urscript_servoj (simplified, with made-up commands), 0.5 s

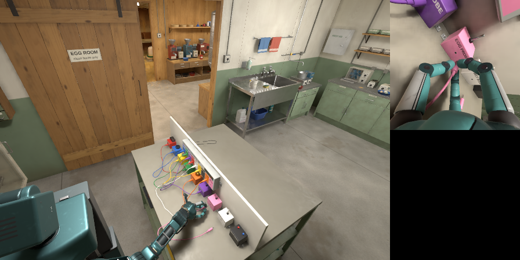R joints -107 25 82 23 -59 55, -100 619 907, 4 92 -40, 88 16 46, 7, tips 0 -9 151, 12 7 151, -11 6 151. Torso joints 647. Base. Camera 420 197 1943, -70 45 -56, 52 85 3
servoj([-1.8649, 0.4402, 1.4271, 0.4073, -1.0213, 0.9617])
rq_move(243)
set_thumb([0.000, -0.009, 0.151])
set_index([0.012, 0.007, 0.151])
set_middle([-0.011, 0.006, 0.151])
set_torso([0.647])
set_base([0.000, 0.000, 0.0000])

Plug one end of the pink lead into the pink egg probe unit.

servoj([-1.8894, 0.4020, 1.3690, 0.4083, -0.8542, 0.8938])
rq_move(221)
set_thumb([0.000, 0.014, 0.135])
set_index([-0.016, -0.008, 0.129])
set_middle([0.019, -0.013, 0.125])
set_base([0.000, 0.000, 0.0006])
